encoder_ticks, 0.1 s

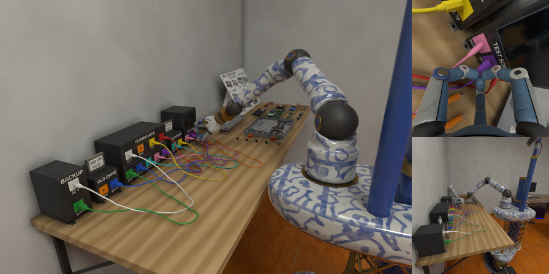R joints 64 62 44 93 0 -3 6, 665 -272 41, 77 -1 -63, 33 -85 41, 5, tips 0 -11 134, 9 5 132, -9 5 133. Torso joints 495. Base. Camera 41 841 494, 43 -83 -34, -89 -45 -4
2774,2749,2546,3110,2049,2013,2118,5,0,-11,134,9,5,132,-9,5,133,495,0,0,2048

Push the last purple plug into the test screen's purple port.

2769,2750,2544,3104,2051,2016,2119,2,0,-10,133,8,5,132,-6,4,132,495,0,0,2048
